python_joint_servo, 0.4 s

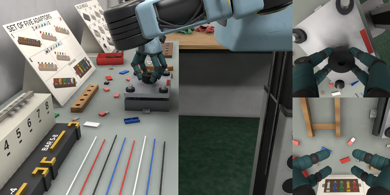R joints 83 76 -88 117 87 -87 -49, 412 -320 128, -1 1 -100, 1 100 1, 37, tips 19 -26 111, 19 26 111, -19 26 111, -19 -26 111. L joints 73 0 -90 98 73 -93 67, 323 -99 83, 1 1 -100, -86 51 0, 31, tips 20 23 129, 19 -24 130, -19 -23 130, -19 25 130. Torso joints 739. Base. Camera 239 819 392, 10 -92 -39, -100 -10 -2
right.servo_j([1.457, 1.330, -1.533, 2.039, 1.519, -1.519, -0.854])
right.gripper.move(0.037)
right.move_thumb(0.019, -0.026, 0.111)
right.move_index(0.019, 0.026, 0.111)
right.move_middle(-0.019, 0.026, 0.111)
right.move_ring(-0.019, -0.026, 0.111)
left.servo_j([1.280, -0.005, -1.565, 1.707, 1.276, -1.621, 1.167])
left.gripper.move(0.031)
left.move_thumb(0.020, 0.023, 0.129)
left.move_index(0.019, -0.024, 0.130)
left.move_middle(-0.019, -0.023, 0.130)
left.move_ring(-0.019, 0.025, 0.130)
torso.move(0.739)
base.move(0.000, 0.000, 0.000)

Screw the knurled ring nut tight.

right.servo_j([1.458, 1.329, -1.532, 2.039, 1.520, -1.520, -0.853])
right.gripper.move(0.036)
left.servo_j([1.365, -0.007, -1.628, 1.701, 1.359, -1.547, 0.071])
left.gripper.move(0.016)
left.move_thumb(0.019, -0.001, 0.120)
left.move_index(0.019, 0.016, 0.109)
left.move_middle(-0.019, 0.015, 0.110)
left.move_ring(-0.019, -0.016, 0.108)
